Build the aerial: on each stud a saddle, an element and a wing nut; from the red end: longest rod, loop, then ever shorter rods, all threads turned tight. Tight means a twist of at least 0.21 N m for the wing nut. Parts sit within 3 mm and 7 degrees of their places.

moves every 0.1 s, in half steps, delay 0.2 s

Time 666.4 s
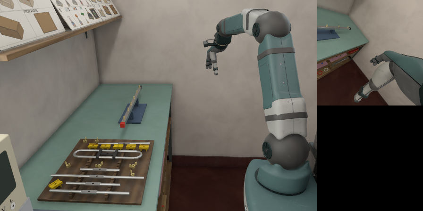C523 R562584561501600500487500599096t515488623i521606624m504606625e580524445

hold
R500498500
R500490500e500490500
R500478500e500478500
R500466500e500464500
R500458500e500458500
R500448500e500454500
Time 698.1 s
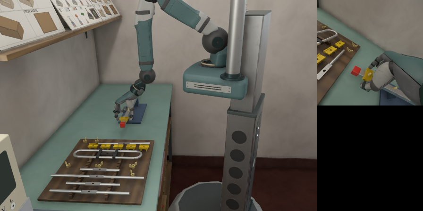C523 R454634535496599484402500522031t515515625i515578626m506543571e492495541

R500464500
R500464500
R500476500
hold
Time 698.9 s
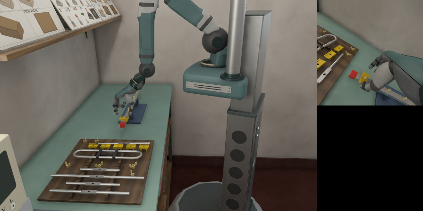C523 R454627535496599484402500522031t515515625i515579626m506543574e498488541

R480508443487504485500t500505500i500494500
R473514420483508478500t500505500i500494500
R466518395481512470500t500504500
R461520382482514466500t500504500
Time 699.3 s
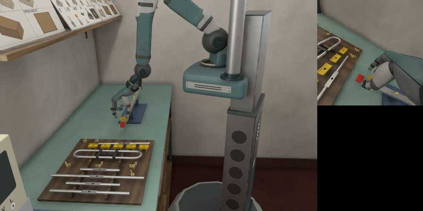C523 R450629522508596474404514525020t515522625i515571626m506543574e497489535

R463522384487514468500t501505499i501493499
R468524395490514472500t500502500i500499500
R478526423494512479500
R486524452497508488500
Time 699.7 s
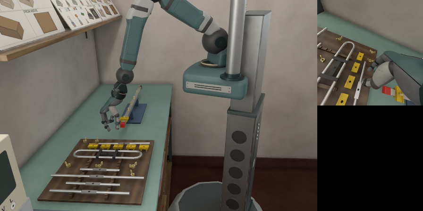C523 R444633502524591465412535532014t515526624i516566625m506543574e493496523

R494516479499504496500
hold
R499500498500500500500
hold
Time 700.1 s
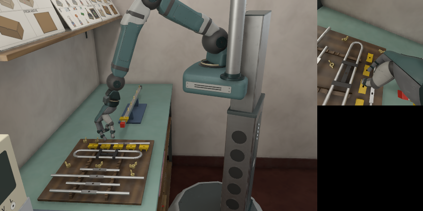C523 R442637495528589463415541534016t515525625i515568626m506543574e491500519

hold
R502510501
R502520501
R500528500
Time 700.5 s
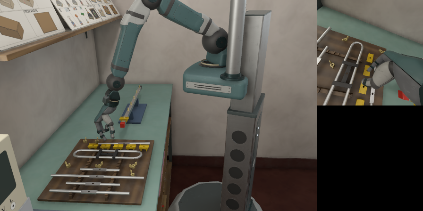C523 R442637495528589463415541534016t515525625i515568626m506543574e491501519

R500528500
R500520500
R500512500
R501504498
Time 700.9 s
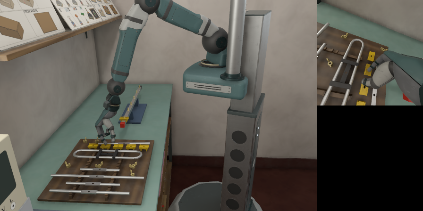C523 R442642495528589463415541534016t515525625i515568626m506543574e489505518

R504502493
R507502488498502501500i500501500
R510502483
R511502480498500501500i500502500
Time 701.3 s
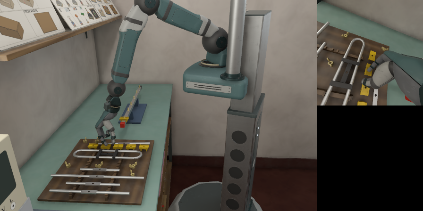C523 R442643494527589462415541535015t515525625i515567626m506543574e489505518

R510500483498500501500
R507500488498502501500i499503500
R506500490
R504496493
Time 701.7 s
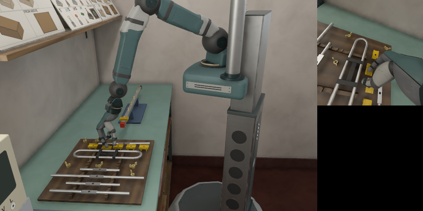C523 R444643490526588461416541535016t515525625i515568625m506543574e490505516

R503488495499500502500
R502480499497496511500
R503476503496492522500i500499500
R508486508492488540500
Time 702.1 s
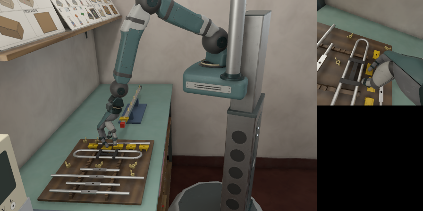C523 R445641490524589460414538534016t515525625i515569625m506543574e491503516

R511500509489486555500
R513508509490486555500
R510508506493490541500
R505504503496494524500
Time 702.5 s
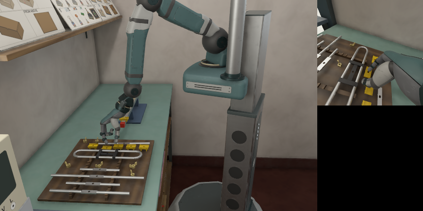C523 R446640491496590456403507522016t515525625i515568625m506543574e490504516

hold
hold
hold
R492504500t500489500i500511500
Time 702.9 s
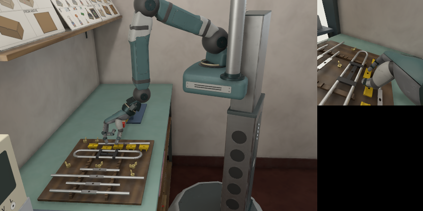C523 R446640491490589455402500521016t515525625i515568625m506543574e488507515

R483510499500502500500t500488500i500512500
R475518499498502501500
R473524499498504501500
R482526501
R490524503
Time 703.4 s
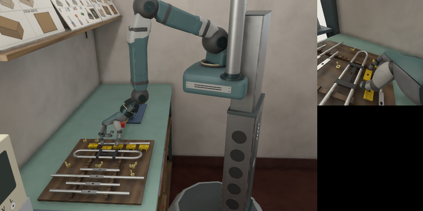C523 R442643491490589455402500522033t515514625i515580625m506543574e486511515

R496518501
R498512501
hold
R501502502
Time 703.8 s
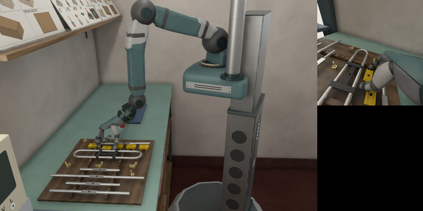C523 R440647491489588455403500523034t515513625i515580625m506543574e485515515

hold
hold
Rt500506500i500495500
hold
Rt500506500i500495500
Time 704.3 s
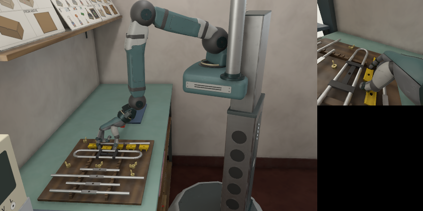C523 R440648491489588455403500523032t515514625i515579625m506543574e485515515

Rt500505500i500495500
Rt500504500i500495500
Rt500504500i500495500
Rt500502499i500497499
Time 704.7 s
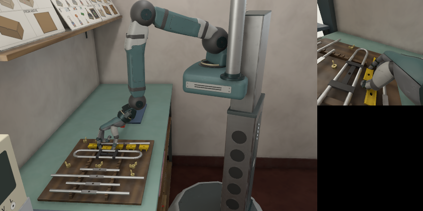C523 R440648491489588455403500523023t515520625i515574626m506543574e485515515

Rt500506499i501494499m500500498
R500498500t500508498i501492498m500500497
R500488500t501509499i501492499m500500497
R501474502m500500497
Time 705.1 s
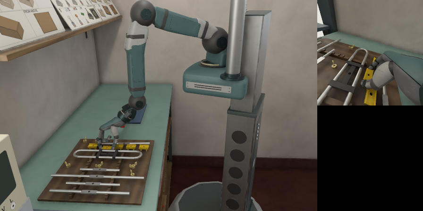C523 R440648491489588455403500523022t515521624i515572625m506543573e485515515

R498454507500502500500m500500497
R489438520500504500500m500500497
R468442557500514500500
R454456594500522500500t500508498m500500497
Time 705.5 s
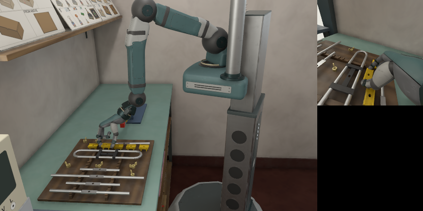C523 R439639493488588455403500524021t516522625i515573625m506544569e488507517

R451468622500528500500
R464472629500528500500m500500497
R496474632500528500500
R525476632500528500500m500501498
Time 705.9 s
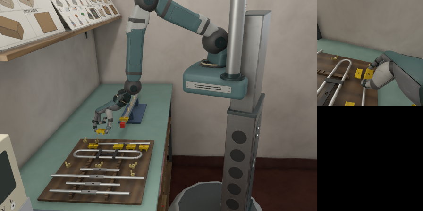C523 R430631515481588457409500541021t515522624i515573625m506544565e488501531

R553476628500528500500
R573480619500528500500
R584484613502528499500
R586486607502528499500
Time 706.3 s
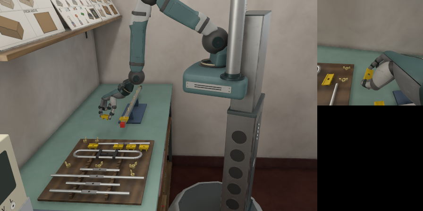C523 R437627537474588461417500556022t515522624i515573625m506544564e492495545

R575492589502524499500
R559498569500520500500
R537508542500512500500
R519512522500506500500
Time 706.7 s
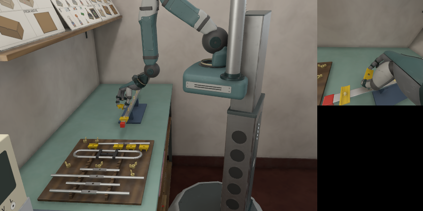C523 R453624556467588467429500570022t515522624i515573625m506545564e496492556

hold
hold
hold
R501500502
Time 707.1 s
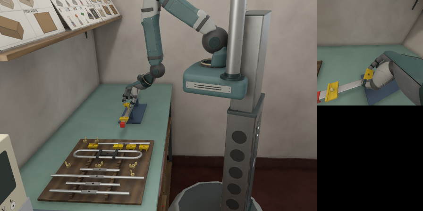C523 R456626560465588468432500573022t515522624i515573625m506545564e496493558

hold
R501500502500500500500
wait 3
R498504501503496497500
R498508499505492496500
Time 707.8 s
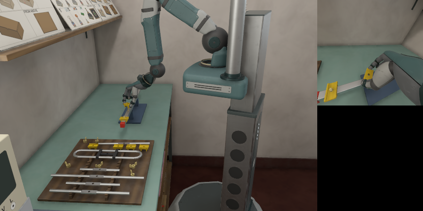C523 R456626560466589469432500573022t515522624i515573625m506545564e496493558

R499512498505494496500
R501514498
R500516500
R500516500
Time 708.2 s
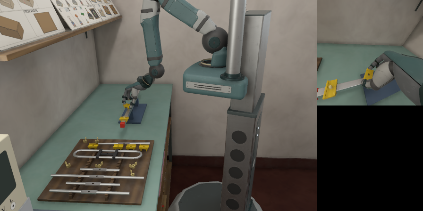C523 R456628560469590470429499571022t515522624i515573625m506545564e495495558

R500514500
R500512500502496499500
R498506499512484490500
R495500497521470479500
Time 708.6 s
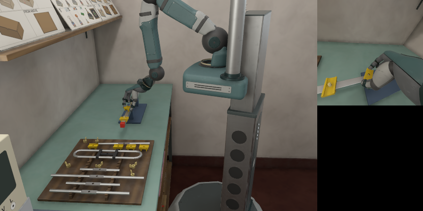C523 R456631560469590470429499570022t515522624i515573625m506545564e493498559

R496498495528460475500
R496498495531454479500
R498498494532452483500
R498498494533450484500
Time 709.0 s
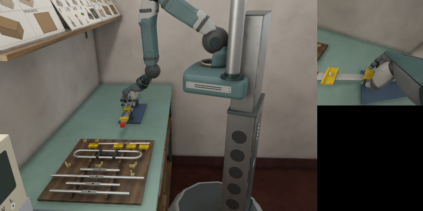C523 R456632560489598482413499550022t516522624i515573625m506545564e495493557

R498500494530456489500
R498502494523464493500
R499506496513478496500
R499510498
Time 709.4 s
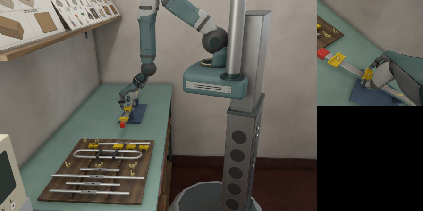C523 R456632560500600501402500521022t516522624i515573626m506545564e496492554

R500512500
R500512500
hold
hold
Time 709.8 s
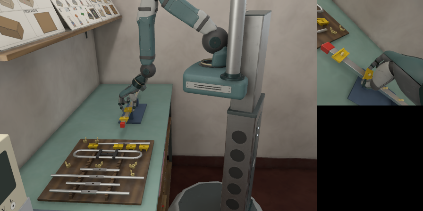C523 R456634559501600503401500517022t515522624i515573626m506545564e495493555

hold
Rt500503499i500496499
Rt501500500i500499500
Rt500498500i500502500
Rt500496500i500504500
Rt499493500i500508500m500499503
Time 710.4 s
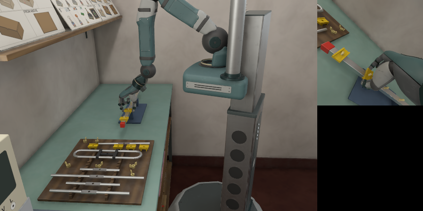C523 R456634559501600503401500517023t516521624i515573625m506545564e494494555

Rt500493500i500506500m500499506
Rt500496500m500500506
Rm500500506
R498494499m500500505
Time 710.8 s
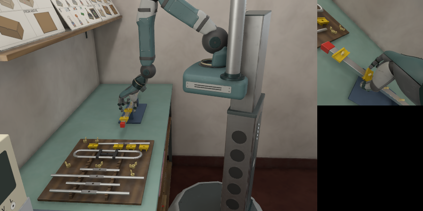C523 R456634559501600503401500517033t515514624i515580626m506543568e494494555

R492486494
R474480480498498501500m500500502
R452482464496494501500
R429488447494494502500
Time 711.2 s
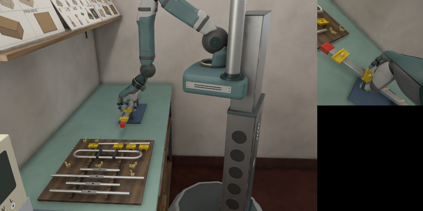C523 R454632558500600503401500516034t515513624i515581625m506543574e496492553

R411494434490494503500
R402498424490494503500
R402500418488494503500
R409500411488496503500
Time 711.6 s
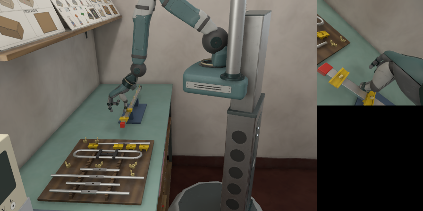C523 R437630546499600497401499512034t515513624i515581625m506543574e493494545

R420502402487498504500
R444502391484500502500
R477502382482500503500
R507506384482500503500
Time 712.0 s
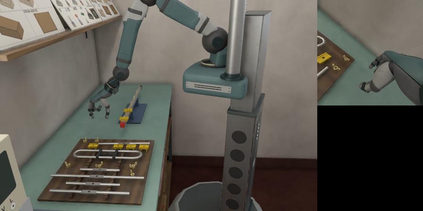C523 R422630529498599489400499510034t515513624i515581625m506543574e489500536

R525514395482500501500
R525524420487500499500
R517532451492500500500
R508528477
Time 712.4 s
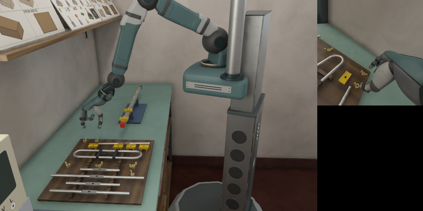C523 R423632507497597478400499510034t515513624i515581625m506543574e488502526

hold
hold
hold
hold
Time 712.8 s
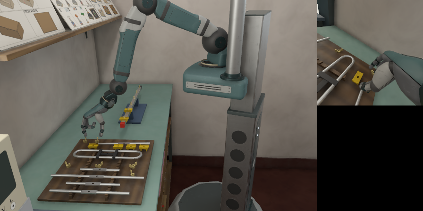C523 R424637503497597475400499510034t515513624i515581625m506543574e487505524

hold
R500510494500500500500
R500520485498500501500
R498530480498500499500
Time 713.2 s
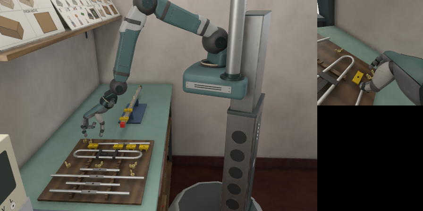C523 R424637502497597475400499510034t515513624i515581625m506543574e487506523

R498536478498498499500
R500538484
R501534489498500501500
R499522496
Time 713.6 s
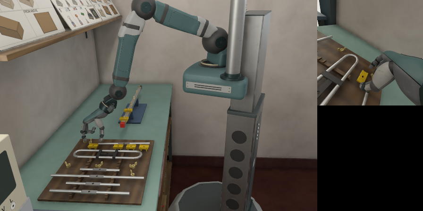C523 R424643498498596474400500509034t515513624i515581625m506543574e484512521

R500514500
hold
hold
hold
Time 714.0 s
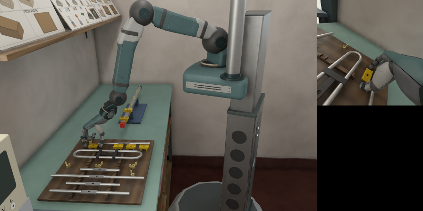C523 R424648498498596473400500509034t515513624i515581625m506543574e483515520

Rt500505500i500495500
hold
Ri500495500
Rt500504500i500495500
Ri500495500
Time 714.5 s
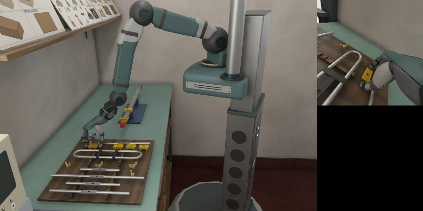C523 R424648498498596473400500509028t515517624i515577626m506543574e483515520

Rt500503500i500495500
Rt500503500i500494500
Rt500502500i500497499
Rt501506499i501494498m500500497
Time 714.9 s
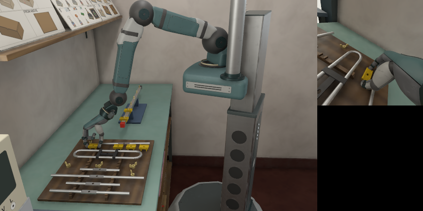C523 R424648498498596473400500509023t515519624i515572626m506543574e483515520

Rt501508499i501493498
R500494500t501509499i501493499m500500497
R502484499t500508499m500500497
R501466504m500500497
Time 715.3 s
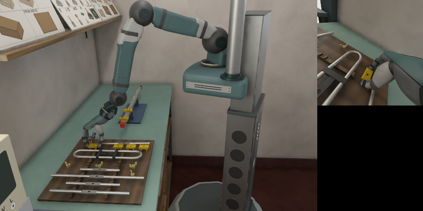C523 R424647498497596473400500509022t516521624i515571625m506544571e483515520

R501444512500502500500i501492499m500500497
R503440541500508500500
R507452585500516500500m500500497
R511468620500524500500
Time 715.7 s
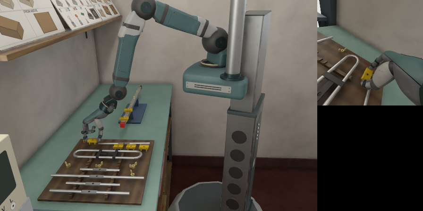C523 R424637503496596473401500513022t515521624i516571626m506544567e487507523

R513474634500528500500m500500497
R519478634499528498500
R527480634502528499500
R539480632502528499500m500501498
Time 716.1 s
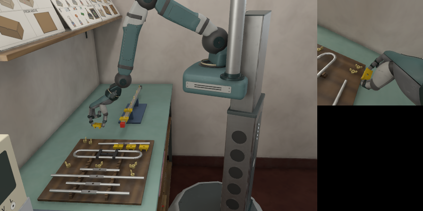C523 R427632526492596474404500529022t515521624i516571626m506544564e489499536

R553480628502528499500
R564480623502528499500
R575482620502530499500
R579484617500530500500
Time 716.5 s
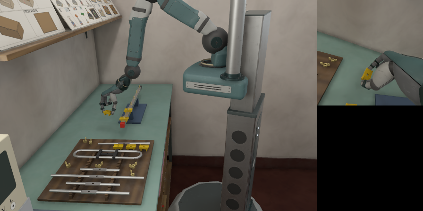C523 R439627554486596476413500549022t515521624i516571626m506545562e494493550

R580486613500530500500
R572490602501528498500
R562496586501524498500
R544504560500518500500
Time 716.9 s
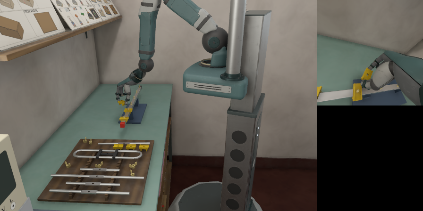C523 R452625572482596479424500565022t515521624i516571626m506545562e501489562

R524510535500510500500
R511512516
hold
hold
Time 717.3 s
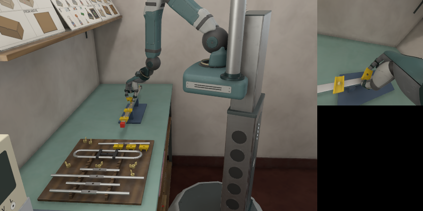C523 R458626580481596481430500571022t515521624i516571626m506545562e503489567

R501498502500500500500
hold
R501502502
R499508502499500498500
R499514502499498496500
